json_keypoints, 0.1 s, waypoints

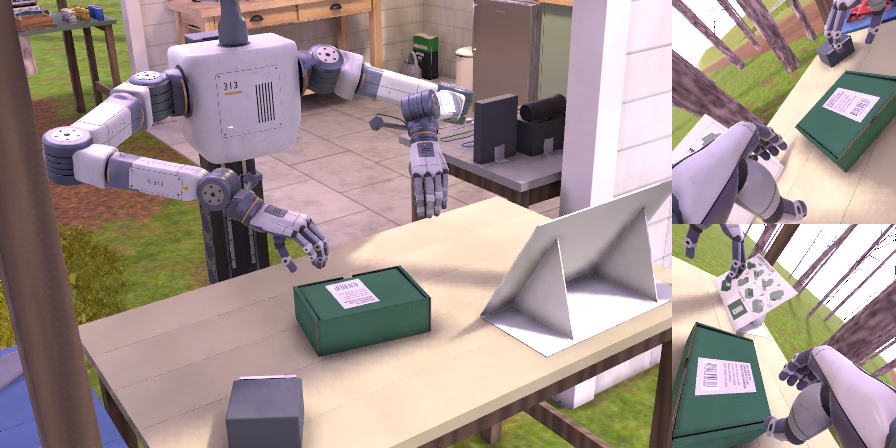R 621 -86 182, 21 24 -95, 61 73 32, 50, tips 15 13 125, 21 78 125, 4 79 126, -13 79 121, -27 80 109. L 547 220 204, 7 -4 -100, -91 41 -8, 70, tips 15 -5 124, 21 -90 126, 4 -89 125, -12 -89 122, -27 -90 109. Base. Camera 1935 -630 880, -83 39 -40, 44 90 -5
{"right": {"points": [595.9, -114.9, 295.3, 599.8, -111.0, 170.4, 642.2, -60.1, 192.9], "thumb": [15.0, 13.3, 124.7], "index": [20.8, 78.0, 125.4], "middle": [3.6, 78.6, 125.7], "ring": [-12.5, 78.8, 121.4], "little": [-27.2, 79.9, 109.4]}, "left": {"points": [538.2, 225.2, 324.0, 506.2, 238.8, 200.6, 588.1, 202.1, 208.2], "thumb": [14.7, -4.5, 124.5], "index": [21.1, -89.8, 125.6], "middle": [3.7, -89.3, 125.0], "ring": [-12.1, -89.4, 121.9], "little": [-27.4, -90.1, 108.9]}, "base": [0.0, 0.0, 0.000]}

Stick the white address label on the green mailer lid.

{"right": {"points": [634.7, -14.2, 252.5, 624.9, -33.0, 130.4, 655.1, 20.3, 135.3], "thumb": [15.0, 18.2, 124.7], "index": [20.8, 75.0, 125.4], "middle": [3.7, 74.4, 125.6], "ring": [-12.5, 75.8, 121.4], "little": [-27.2, 77.9, 109.4]}, "left": {"points": [538.7, 225.4, 323.2, 506.5, 238.9, 199.8, 588.8, 202.1, 207.4], "thumb": [14.8, -4.6, 124.5], "index": [20.6, -90.0, 125.7], "middle": [3.8, -89.1, 125.0], "ring": [-12.1, -89.6, 121.9], "little": [-27.6, -92.0, 108.9]}, "base": [0.0, 0.1, -0.001]}
